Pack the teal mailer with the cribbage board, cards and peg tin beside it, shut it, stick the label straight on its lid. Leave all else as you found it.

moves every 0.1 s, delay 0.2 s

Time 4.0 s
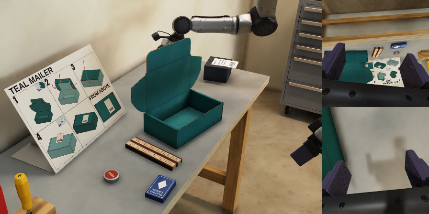C530 R504657599464587467431499573094e602611616 L594652449449584520438481424094e683623488

hold
L501496501
L502489503
L504478506
L505466509
L507456512
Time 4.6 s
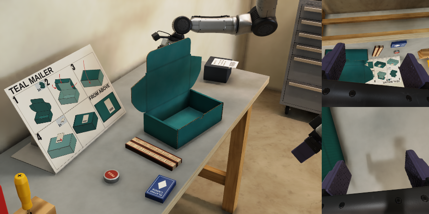C530 R504657599464587467431499572094e602611616 L595648450449584520438481424094e683623489

L508451513
L508451514
L507450514e494497490
L507451513e501494475
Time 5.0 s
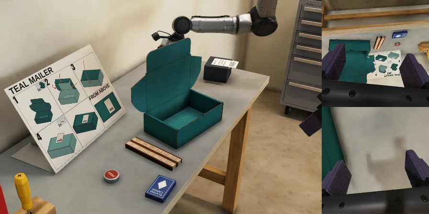C530 R504657599464587467431499572094e602611616 L598632454449584520438480424094e684623489

L507453512e507489461
L506462510e509487461
L504475507e507489469
L502487504e505493481
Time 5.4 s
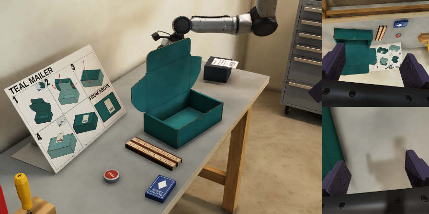C530 R504657599464587467431499572094e602611616 L601609461449584519438480424094e684621480

L501495501
hold
hold
hold
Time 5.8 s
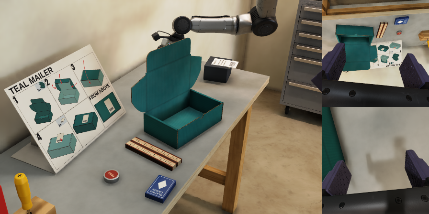C530 R504657599464587467431499572094e602611616 L602604462449584520438480424094e686618471

B500500496
B500499490
B500498482
B500497475
B500497469
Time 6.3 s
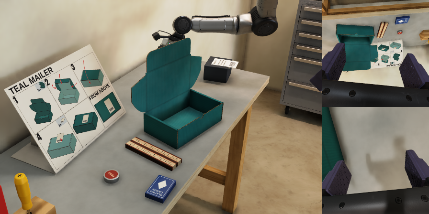C530 R504657600464587468432499573094e603611617 L602604462449584520438481424094e685618470

B500497463
B500496456
B501495450
B501494444
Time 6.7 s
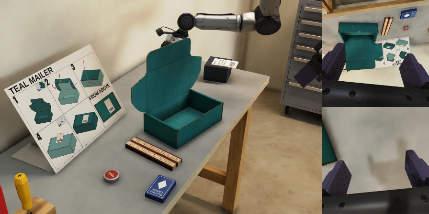C530 R508657612461587471438499578094e608611621 L594604467451584524432481429094e677618468

B501493440
B502493435
B502492431
B502492426
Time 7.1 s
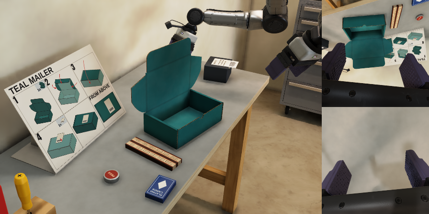C530 R517657633457587477450499587094e618611627 L580604476455584532422481441094e661618464

B504491423
B505491420
B505491418
B505491416
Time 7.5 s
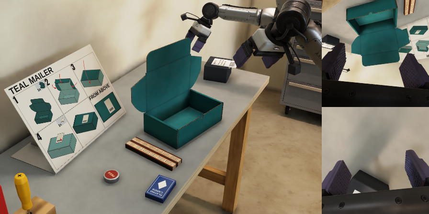C530 R535657659453587487470499595094e632611632 L563604493463584541411481459094e639618464

B506491415
B507491414
B508492414
B508492415
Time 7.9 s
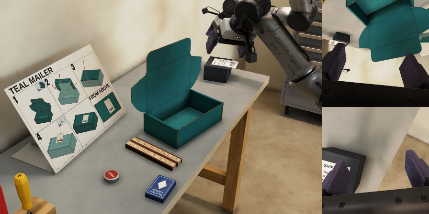C530 R561657683451587498494499600094e649611632 L547604515474584548404481482094e613618468

B508493416
L501500501 B508494418
B508494420
B508495422
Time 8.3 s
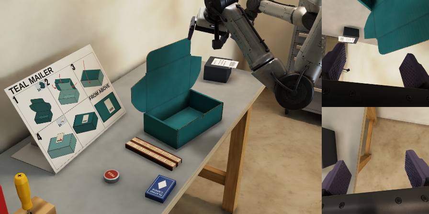C530 R596657701453587512523499597094e664611628 L535604544489584554402481510094e588618478

B508496426
B508497430
B507498435
B507498439
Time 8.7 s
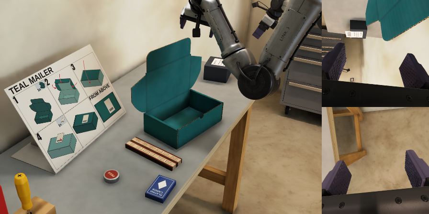C530 R627657707457587523545499589094e676611620 L531604568502584555407481532094e568618492

B506498444
B505499450
B504500456
B504500462
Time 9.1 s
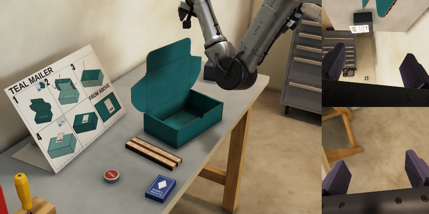C530 R652657706462587530560499580094e684611612 L532604587512584554415481549094e554618505

B503499469
B502499475
B502500482
B501501489
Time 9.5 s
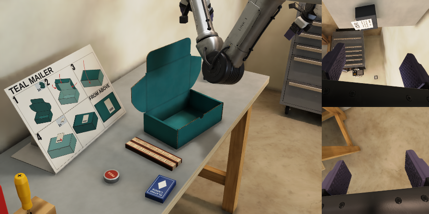C530 R667657702466587535569499572094e689611605 L534604598518584552421481558094e547618514

hold
hold
hold
hold
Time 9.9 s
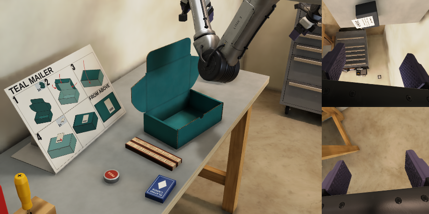C530 R672657700467587536572499569094e690611602 L535604601520584551423481561094e545618517

hold
hold
L506504500500502501460e495498493
L513510499499504503460e492496486
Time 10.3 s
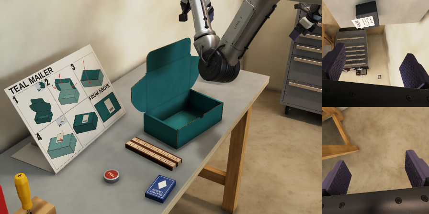C530 R672657701467587536572499570094e690611602 L535604601520584551423481561094e545618517

L523519498498508505460e499499485
L533526498498512507500e509504487
L540531498498514508500e515506488
L541532497498514509460e515506488
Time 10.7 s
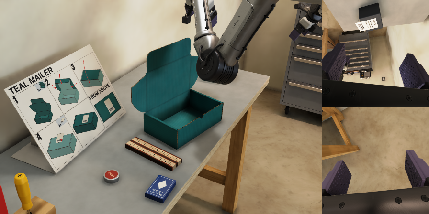C530 R672657701467587536572499570094e690611602 L541609601519585549428478566093e543617513

L536532494497514509465
L530530491497515509500
L521528487497515509500
L513526483497515509500
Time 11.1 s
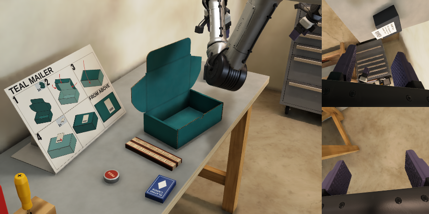C530 R672657701467587536572499570094e690611602 L557622599517589542447473580057e549619508

L502523478498514508500
L493521474498514508500
L483519469497515509500
L476517465497515509500
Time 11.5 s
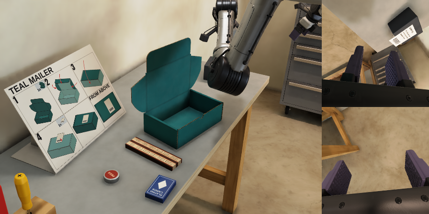C530 R672657701467587536572499570094e690611602 L564632594514593535467471590040e549618500

L469515462497514509500
L466514460497514509500
L465514460497515509500
L465514460497515509500
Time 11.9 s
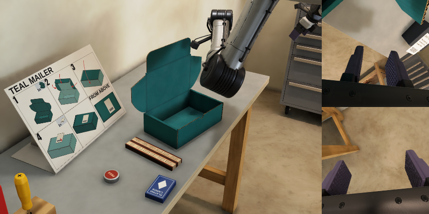C530 R672657701467587536572499570094e690611602 L554641578508595529494472596040e541610484

L464514461498514509500
L464514461498514509500
L465515460497514509500
L466514461497514509500
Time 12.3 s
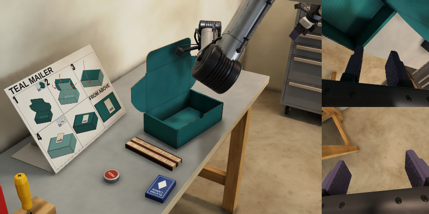C530 R672657701467587536572499570094e690611602 L539647561500597524519476595040e534597468

L465514461497514509500
L465514461497515509500
L465514461498515509500
L466513461498514509500
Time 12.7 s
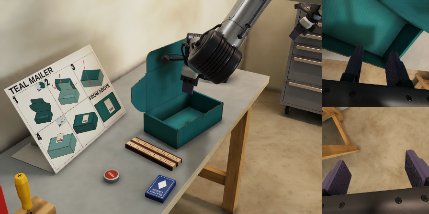C530 R672657701467587536572499570094e690611602 L524653544492597521541484590040e531584456

L467513462497513509500
L470512466497513509500
L477509474498510507500
L485506483499506504500
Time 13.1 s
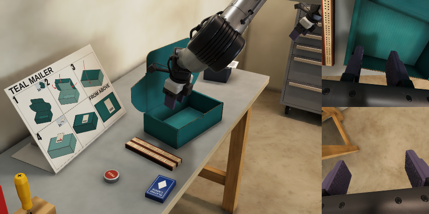C530 R672657701467587536572499570094e690611602 L509659527484597520561494579040e530573449

L493503492
hold
hold
hold
